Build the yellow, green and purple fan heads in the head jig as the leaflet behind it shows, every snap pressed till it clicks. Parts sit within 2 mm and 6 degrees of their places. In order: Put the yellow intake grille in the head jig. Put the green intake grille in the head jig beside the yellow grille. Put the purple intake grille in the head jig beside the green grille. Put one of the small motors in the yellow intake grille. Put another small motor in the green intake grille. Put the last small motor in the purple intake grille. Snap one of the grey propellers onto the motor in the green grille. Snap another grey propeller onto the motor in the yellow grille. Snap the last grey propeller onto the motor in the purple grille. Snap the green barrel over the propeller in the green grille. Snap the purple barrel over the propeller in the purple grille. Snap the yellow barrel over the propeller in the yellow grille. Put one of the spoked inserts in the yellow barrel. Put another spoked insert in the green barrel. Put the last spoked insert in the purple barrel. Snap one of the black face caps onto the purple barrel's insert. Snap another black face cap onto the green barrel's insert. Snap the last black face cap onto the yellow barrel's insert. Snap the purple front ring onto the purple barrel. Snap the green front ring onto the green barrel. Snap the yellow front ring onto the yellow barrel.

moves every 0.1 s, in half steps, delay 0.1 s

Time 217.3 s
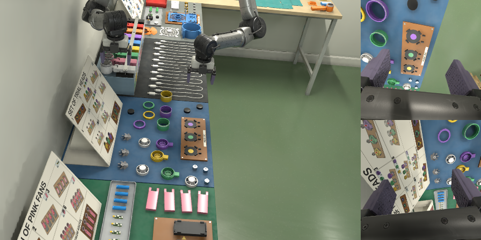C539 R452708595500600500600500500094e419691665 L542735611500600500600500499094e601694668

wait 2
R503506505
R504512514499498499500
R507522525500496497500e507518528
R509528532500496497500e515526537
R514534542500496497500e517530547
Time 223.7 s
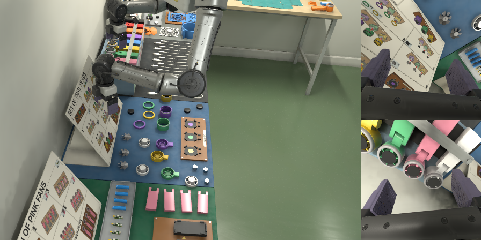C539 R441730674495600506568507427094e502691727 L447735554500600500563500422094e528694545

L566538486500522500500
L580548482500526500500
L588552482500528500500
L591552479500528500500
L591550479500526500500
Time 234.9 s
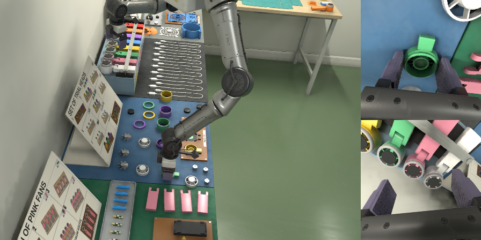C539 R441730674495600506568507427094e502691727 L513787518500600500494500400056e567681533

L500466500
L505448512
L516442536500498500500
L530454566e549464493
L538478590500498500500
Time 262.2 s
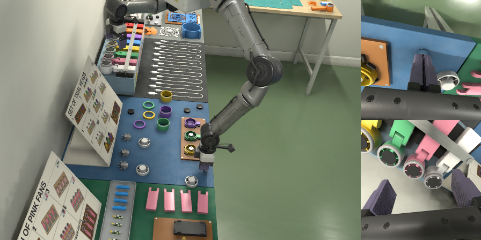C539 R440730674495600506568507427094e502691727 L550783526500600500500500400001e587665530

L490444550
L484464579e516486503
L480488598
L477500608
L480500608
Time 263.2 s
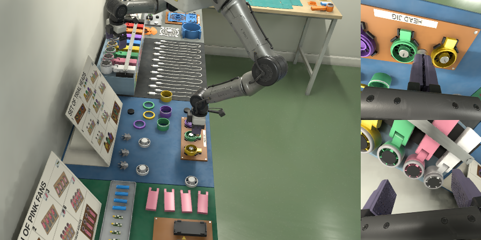C539 R441730674495600506568507427094e502691727 L541772570500600500500500400001e594671542

L479502602
L480508592e488546553
L483514576
L490520545
L498522520
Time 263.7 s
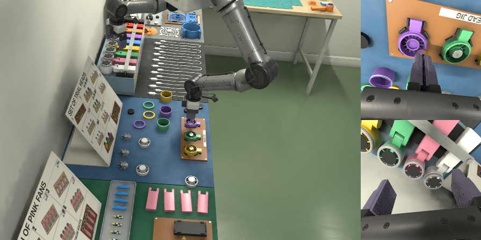C539 R441730674495600506568507427094e502691727 L535774595500600500500500400001e592683556

L502516504
hold
hold
hold
L499514499
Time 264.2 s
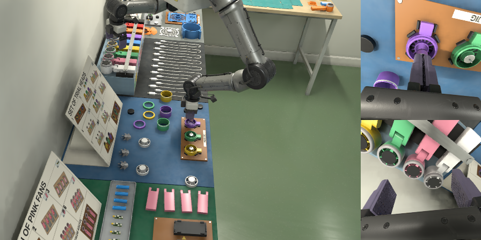C539 R441730674495600506568507427094e502691727 L535777598500600500500500400001e591685559

L499524499
L499522501
L501514501
L500508500
L500508500
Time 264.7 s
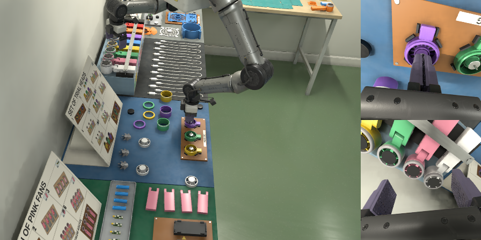C539 R441730674495600506568507427094e502691727 L535782598500600500500500400001e589687561

hold
hold
L500500500500500500511
hold
hold
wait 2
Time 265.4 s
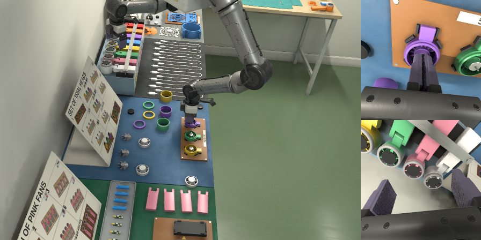C539 R441730674495600506568507427094e502691727 L535783598500600500500500400007e589687561

hold
L500498500500500500540
L499482499500500500540
L488464495500500500536
L459466483
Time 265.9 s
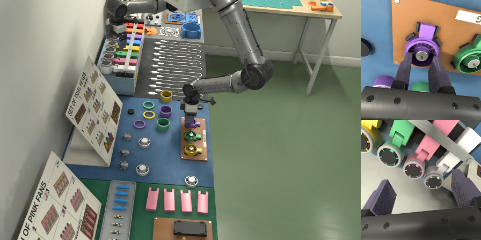C539 R441730674495600506568507427094e502691727 L534780598500600500500500400035e589687560

L426478469
L406490462
L404498461
L408500462e434526484
L406500462
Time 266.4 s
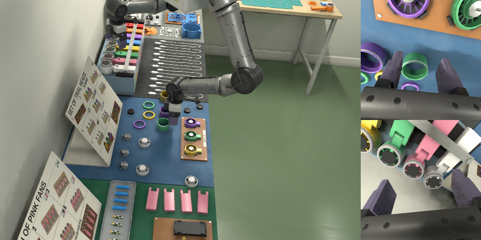C539 R441730674495600506568507427094e502691727 L514776589500600500500500400057e580691557

L405500459
L406500462
L406498462
L406498462
L407500460
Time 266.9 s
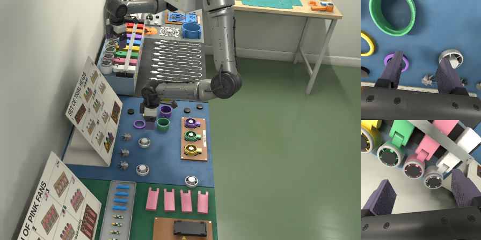C539 R441730674495600506568507427094e502691727 L488776578500600500500500400057e561697554

L408502462
L419504465
L433508473
L458514481
L477514490
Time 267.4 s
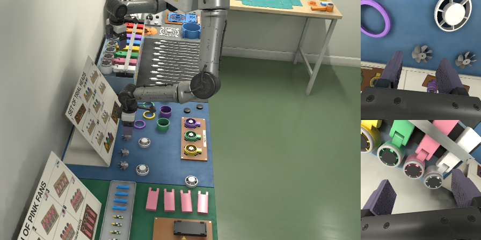C539 R440730674495600506568507427094e502691727 L467777569500600500500500400057e542699554

L493510496
hold
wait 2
L500500500
L500502500
L500516500
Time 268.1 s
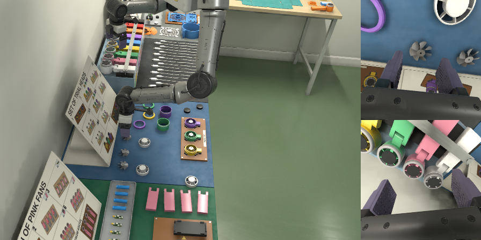C539 R441730674495600506568507427094e502691727 L465779569500600500500500400057e539700555

L500532500
L499538501
L499536501
L500526500
L501516499
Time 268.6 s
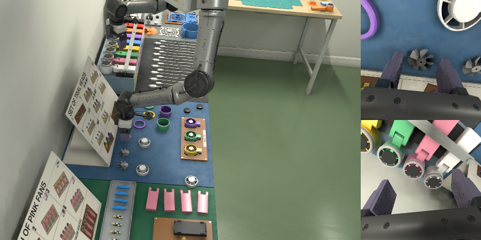C539 R441730674495600506568507427094e502691727 L465787569500600500500500400057e536701557

hold
L500502500
hold
L500500500500500500460
L500500500500500500460
L500500500500500500460
hold
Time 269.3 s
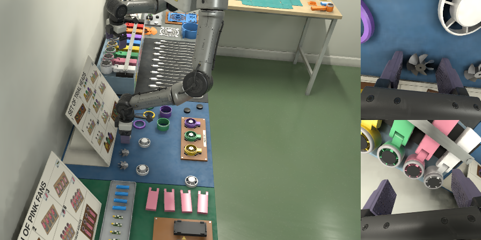C539 R441730674495600506568507427094e502691727 L465789569500600500500500400055e535701558

L500500500500500500460
L500500500500500500460
L500500500500500500490
L500500500500500500490
L500488500500500500490
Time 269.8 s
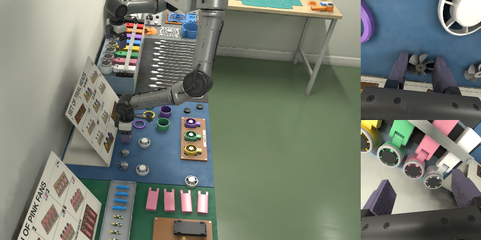C539 R441730674495600506568507427094e502691727 L465789569500600500500500400041e535701558

L500468500500498500500
L513452501500496500500e527492476
L533442502500494500500
L561452503500494500500
L587476507500494500500
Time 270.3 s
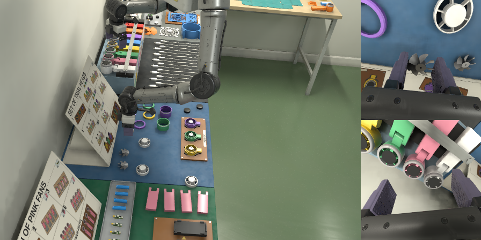C539 R440730674495600505568507427094e502691727 L469778569499600500503500400041e541700554

L603494511501494499500
L605500511501494499500
L604502509500494500500
L604502509500496500500
L607500509500496500500
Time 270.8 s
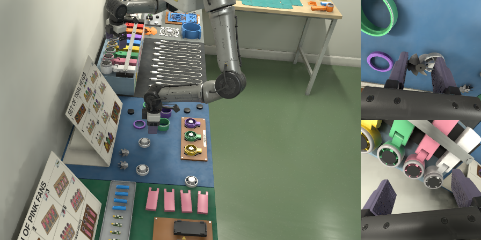C539 R440730674495600505568507427094e502691727 L496776571500600500508500400041e565694551

L604500509500494500500
L604502509500494500500
L601502509500494500500
L595502507500494500500
L584504508500494500500e546462493
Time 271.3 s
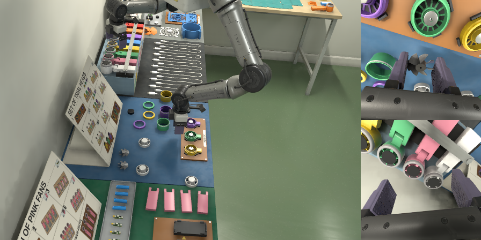C539 R441730674495600505568507427094e502691727 L524776574500600500513500401041e585684550

L563506507500496500500
L539510505501496499500
L520510502
L508506499
hold
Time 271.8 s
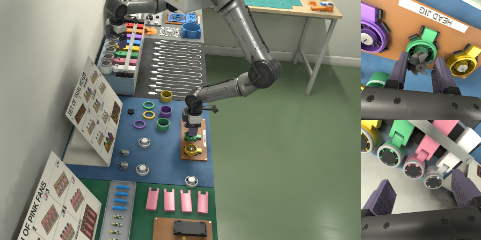C539 R441730674495600506568507427094e502691727 L537778575500600500517500401041e593678550

hold
hold
L497506500
L497512500499498501500
L499512501
L501510501
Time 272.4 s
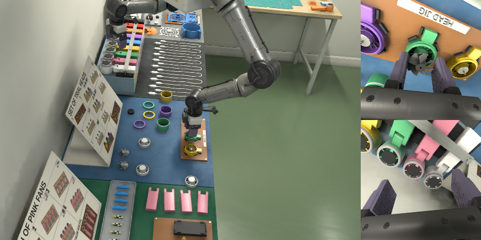C539 R440730674495600506568507427094e502691727 L537780575500600500518500402041e593679550

L501510499
L499510499
L500510500
L500510500
L500510500
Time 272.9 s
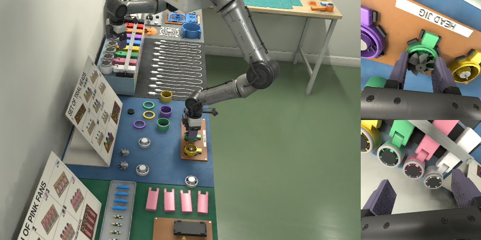C539 R441730674495600506568507427094e502691727 L537782575500600500518500402041e592680552

L500514500
hold
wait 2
L500506500
L500502500500500500510
L500502500500500500509
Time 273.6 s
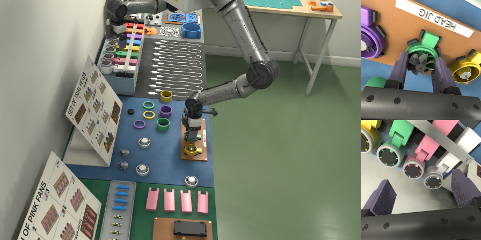C539 R441731674495600506568507427094e502691727 L537782575500600500518500402041e592680552

hold
hold
L500500500
hold
L501496499500500500506
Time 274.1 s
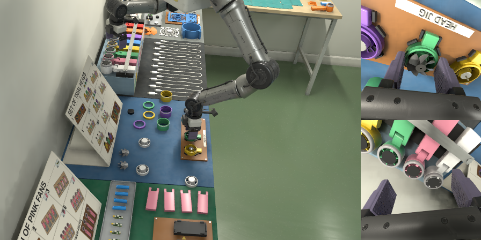C539 R441730674495600506568507427094e502691727 L537783575499600500518500402050e592680552

L499480499500502500500
L491466495
L466466475500504500500
L436476454500506500500
L417488443500506500500
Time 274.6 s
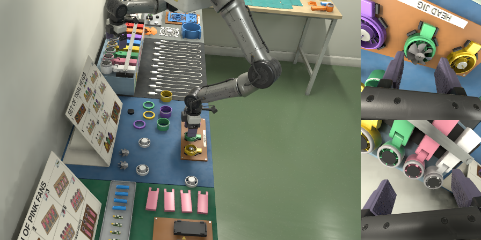C539 R441730674495600506568507427094e502691727 L534777573500600500516500401056e592678549

L416498444501504499500
L419500444501504499500
L416500441500506500500
L416500441499506501500
L417500443500506500500
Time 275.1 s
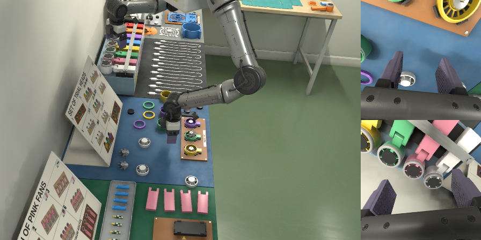C539 R441730674495600506568507427094e502691727 L512775557500600500511500401056e578683542

L417500443500504500500
L416500441500504500500
L416500441500506500500
L416498441
L416498441499504501500
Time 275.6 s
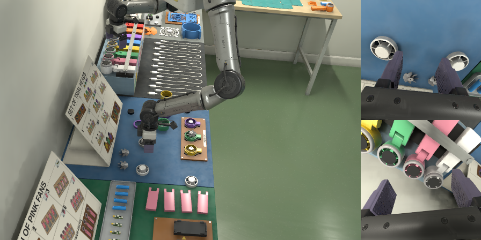C539 R441730674495600506568507427094e502691727 L489775542500600501506501400056e559688539

L420500445499506501500
L429506451500506500500
L441510458499504499500
L462516474499504499500
L481518488499504501500
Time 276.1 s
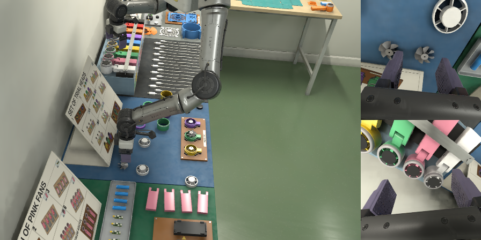C539 R440730674495600506568507427094e502691727 L469777527500600500502500400056e539690537

L496512496
hold
hold
L500500500
L500502500
L500516500
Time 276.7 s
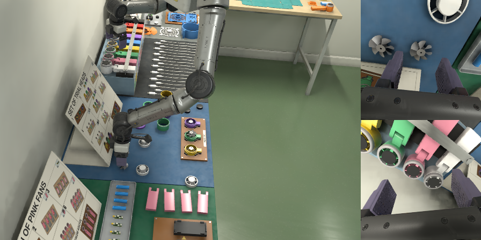C539 R441730674495600506568507427094e502691727 L466779526500600500500500400056e535690538

L500532500
L500540500
L500538500
L500526500
L500514500
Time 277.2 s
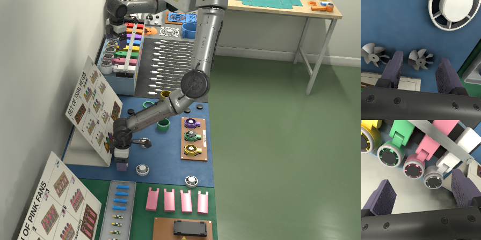C539 R441730674495600506568507427094e502691727 L466787526500600500500500400056e531692542

L500506500
hold
hold
L500500500500500500460
L500500500500500500460
L500500500500500500460
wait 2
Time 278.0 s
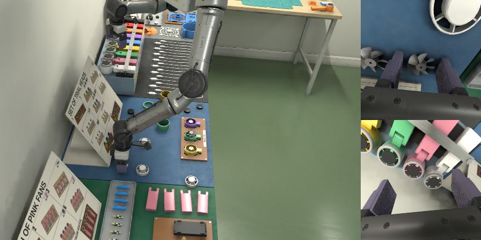C539 R441730674495600506568507427094e502691727 L466789526500600500500500400056e529693543

L500500500500500500460
L500500500500500500490
L500500500500500500490
L500488500500500500490e505492488
L500466500
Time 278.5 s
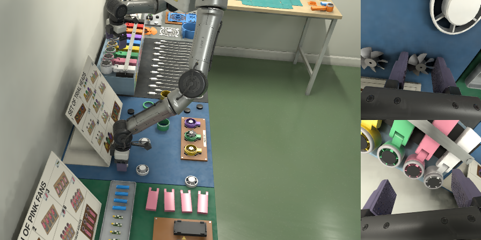C539 R441730674495600506568507427094e502691727 L466789526500600500500500400041e530692542

L513448503
L538442512501498499500
L564454524
L584478532
L597496538500498500500
